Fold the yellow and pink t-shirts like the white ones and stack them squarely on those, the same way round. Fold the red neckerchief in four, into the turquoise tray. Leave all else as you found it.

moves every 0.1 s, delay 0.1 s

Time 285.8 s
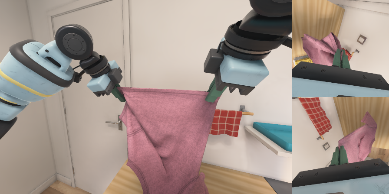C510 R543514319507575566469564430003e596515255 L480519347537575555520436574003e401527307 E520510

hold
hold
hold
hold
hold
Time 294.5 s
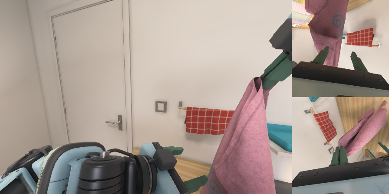C510 R568504312507575566468564430003e610514242 L530554309587524543462475589070e417566319 E520510

hold
hold
hold
hold
hold
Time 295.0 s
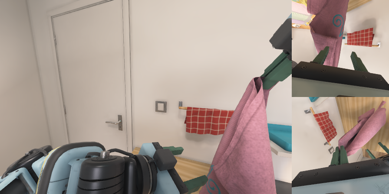C510 R568504312507575565468564430003e610514242 L530554309587524544462475589070e417566319 E520510

hold
hold
hold
hold
hold
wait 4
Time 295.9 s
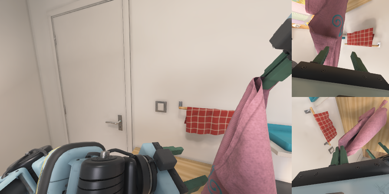C510 R568504312507575566468564430003e610514242 L530554309587524544462475589070e417566319 E520510

hold
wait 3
R500500500500499500500 L500501500499500500500
R499500500499497500500 L500501499499501500500
R499500500498495499500 L501500499499501500500
R498499501498494499500 L501500499498502499497
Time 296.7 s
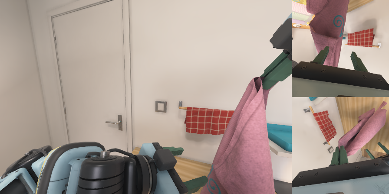C510 R567504312505576565471563428003e610514242 L530554309587524543463475590070e417567319 E520510

R498499501498493499500 L501501498497502499500
R497500501497491499500e500499499 L500502498497502499500
R497500501497490499500 L501502498497502499500
R498500501498491500500 L501501498497503499500
R498500502498491500500 L501501498497503499500
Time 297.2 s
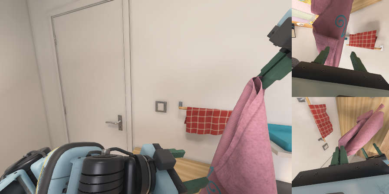C510 R566505313495579561484560421003e610515243 L531555308589525537467481592067e416568319 E520510

R497500502498490499500 L500502498497502499497
R497500501498490499500 L500502498497502499500
R497500501498491500500 L501501498497503499500
R497500501498491500500 L501501498497503499500
R498500501498490500500 L501501498497502499500
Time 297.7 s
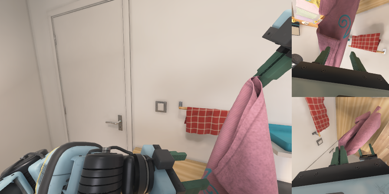C510 R564505313485581556499557418003e609516245 L531556307592525531471487595064e414569318 E520510

R498500501499490500500 L501502498497502499500
R497499501499490500500 L501502498496502499496
R497499502500491500500 L501501498497502499500
R497500502500491501500 L500501498497502499500
R498501501500490501500 L500502498497503499500
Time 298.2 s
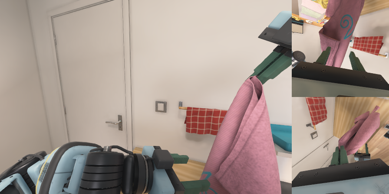C510 R563504314475582552513556418003e608518247 L532557306593525527474494596060e413571317 E520510

R498500501500490500500 L501502498497503499500
R497500501500490500500 L501501498497502499500
R497500501500490501500 L501501498497502499496
R498500501500491501500 L501501498497503499500
R498499501501491501500 L501501498497503499500
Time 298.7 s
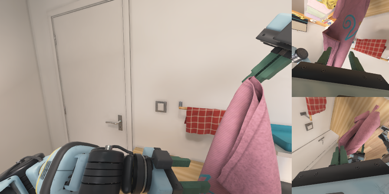C510 R562505315466582546526556421003e608519249 L532557305594525521478499598056e412572317 E520510

R497499502501490501500 L501502498497502499500
R497500502501490501500 L501502498497502499500
R497500501501491502500 L501502498497502499500
R498500501502491502500 L500501498497503499497
R498500501502491502500 L500501498497503499500
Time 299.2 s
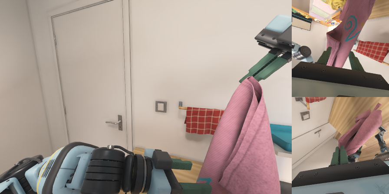C510 R560504316455580541539558429003e607521251 L533558304596524515483506598053e411573316 E520510

R497500501502491501500 L501501498497502499500
R497500501502490501500e499501501 L501501498497502499500
R498500502502491502500 L501501497497502499500
R498500501502492502500 L501502498497502499500
R498500501502493502500 L501501498497502499497
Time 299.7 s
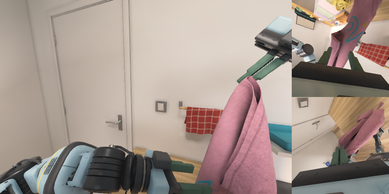C510 R559504316446577535548562438003e606523253 L533559302597523510487512599053e410574316 E520510

R499500501502495501500
R499499500501497501500 L500500500499501500500
L500501500
hold
hold
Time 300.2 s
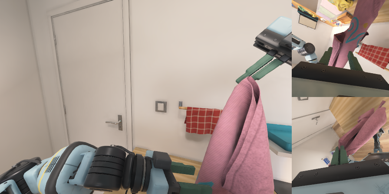C510 R559504316443575534550564442003e606523253 L533559302597523508489514598050e409574315 E520510

hold
hold
hold
R500500500
hold
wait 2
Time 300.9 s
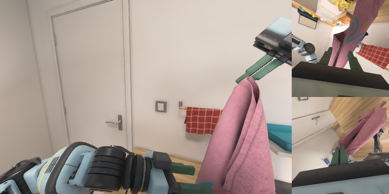C510 R559504316443575534550564442003e606523253 L533559302597523508489514598050e409574315 E520510

hold
hold
hold
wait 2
L500500500500501500500e498496500
L501500500500502500497e497494500
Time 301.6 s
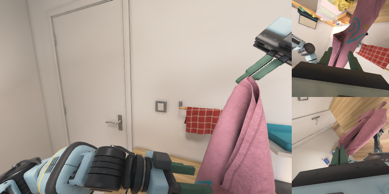C510 R559504316443575534550564442003e606523253 L533559302597523507490514599050e409574315 E520510

L502501501500504501500e498493500
L502501501500506502500
L502501502500507502500
L503501502499508502496
L503501502499508502500
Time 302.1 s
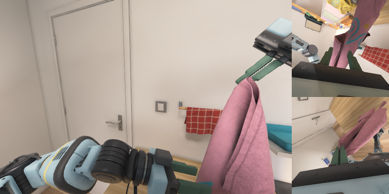C510 R559505316443575534550564442003e606524253 L535560303597526496500514599043e408570316 E520510

L503502502499508502497
L503501502500509501500
L503501502500509500500e504498502
L503501502499509500500
L504501502499509500495
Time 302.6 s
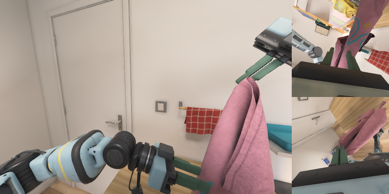C510 R559504316443575533550564442003e606523253 L536560304594527481516515598040e410568317 E520510

L504501502499509500500
L503502502499508499500
L503502502499508499500
L503501502499508498496
L503501501499508498500e510510500
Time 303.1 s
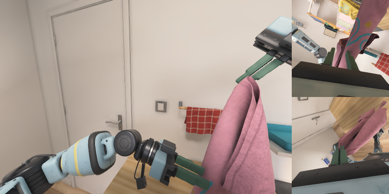C510 R558504316443575534550564442003e606523253 L538561305590525465531517594031e416575317 E520510

L503501501499507498500
L502500501499505499500
hold
L500500500500501500500
hold
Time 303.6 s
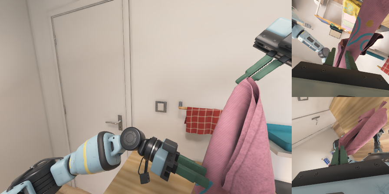C510 R559505316443575534550564442003e606524253 L539561306588523458539517591031e419578317 E520510

hold
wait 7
L500502499
L500504498
L499507495
L499508493500500500503
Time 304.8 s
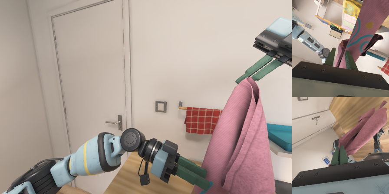C510 R559504316443575534550564442003e606524253 L539563305588523458539517591031e419579317 E520510

L501509492
L503510492
L505509493
L507507494
L510505494
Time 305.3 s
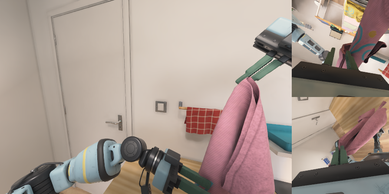C510 R559504316443575534550564442003e606524253 L540567301588523458539517591034e419581317 E520510

L513504493
L514503494e511497503
L514503495e511497503
L513502497e511497503
L511500498
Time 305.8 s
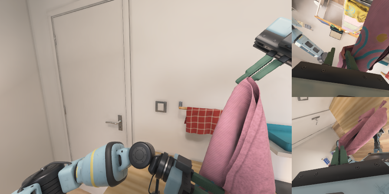C510 R559504316443575534550564442003e606523253 L547569298588523458539517590034e424581318 E520510

L509495502
L507491505
L505489505
L504490503
L503492501
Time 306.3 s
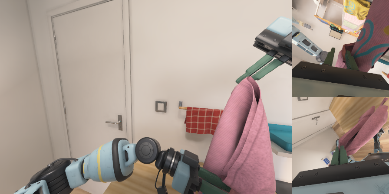C510 R559504316443575534550564442003e606523253 L551565299588523458539517590034e429578319 E520510

L501495500
hold
hold
L500500500
hold
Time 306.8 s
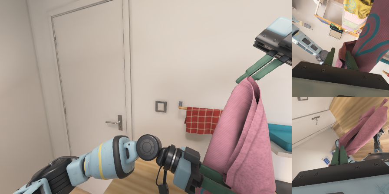C510 R559504316443575534550564442003e606523253 L552564299588523458539517591034e430577319 E520510

hold
hold
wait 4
L501500501
hold
L503501502
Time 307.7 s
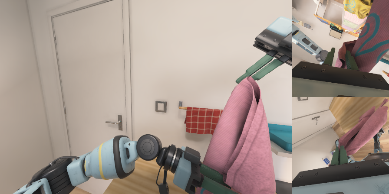C510 R559504316443575534550564442003e606523253 L552564300588523458539517591034e430577319 E520510

L504502503
L503501503
L502501502
L501500501
hold
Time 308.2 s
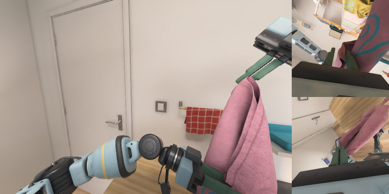C510 R559504316443575534550564442003e606523253 L553564301588523458539517591034e432578319 E520510

hold
hold
hold
hold
hold
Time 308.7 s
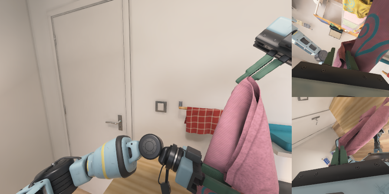C510 R559504316443575534550564442003e606523253 L553564301588523458539517591034e432578319 E520510

hold
hold
hold
hold
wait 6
L500502500
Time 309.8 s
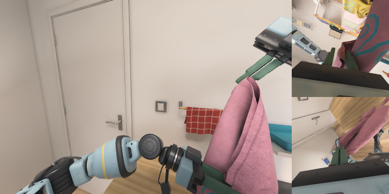C510 R559504316443575534550564442003e606523253 L553564301588523458539517591034e432578319 E520510

L500503500500500499503
L499506500
L499508500500500500500
L499509500
L499509500500500500503
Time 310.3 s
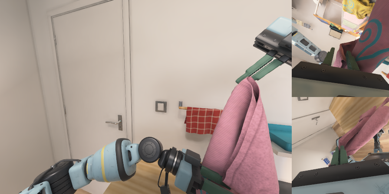C510 R559504316443575534550564442003e606523253 L553567301588522458539517591037e431580319 E520510

L499507500
L500504500
hold
L500501500
hold
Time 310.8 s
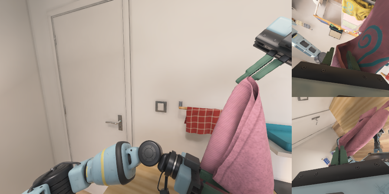C510 R559504316443575534550564442003e606523253 L553569301588522458539517591040e431582318 E520510

hold
hold
hold
hold
hold
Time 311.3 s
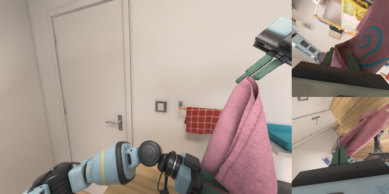C510 R559504316443575534550564442003e606523253 L553570301588522458539517591040e431582318 E520510

hold
hold
hold
hold
hold
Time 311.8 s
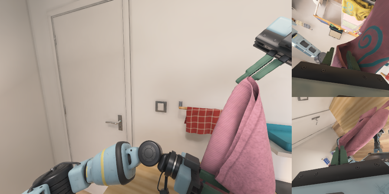C510 R559504316443575534550564442003e606523253 L553570301588522458539517591040e431582318 E520510

hold
hold
hold
hold
hold
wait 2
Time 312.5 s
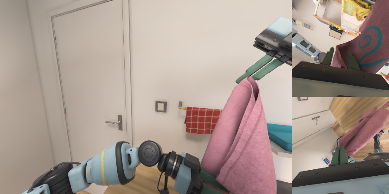C510 R559504316443575534550564442003e606523253 L553570301588522458539517591040e431582318 E520510

hold
hold
hold
L500499500499499501500
L500499500497499502503
L500498500494499503500
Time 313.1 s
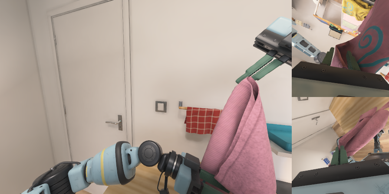C510 R559504316443575534550564442003e606523253 L553569301588523458538519591043e431581318 E520510

L500498500491498504500e499493502
L500496501488497505500
L500495501487496506503
L500494500486496507500
L500494500486497507500
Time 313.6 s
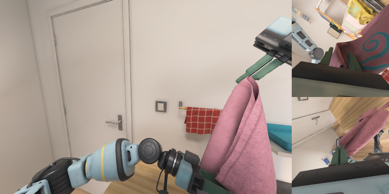C510 R559504316443575534550564442003e606523253 L553567301588523458530542586046e430577319 E520510

L501494500487497506500
L501493500487497506500
L501492500486496506500
L501491501487496506500
L501491502488497506500e500487502
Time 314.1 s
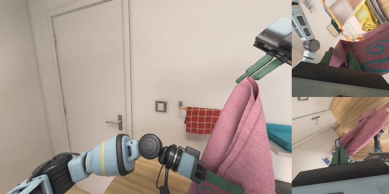C510 R559504316443575534550564442003e606523253 L553563301588522458518565574046e430573320 E520510

L501492502489498505500
L501494501493498503500
L501497501496499502500
hold
L500499500
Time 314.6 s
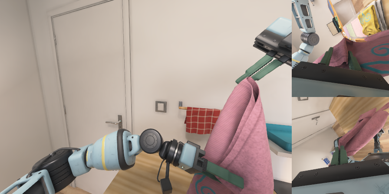C510 R559504316443575534550564442003e606524253 L554561302588523458512574566046e431570321 E520510

L500500500500500500500
hold
L500500500
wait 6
L500501501500500500490
L500502503500500500490
L500503503500500500490
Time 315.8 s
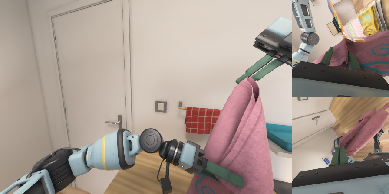C510 R559504316443575534550564442003e606523253 L554561302588523458512574566038e431570321 E520510

L500503503500500500490
L500503503500500500490
L500502503500500500490
L500503503500500500490
L500503504500500500492
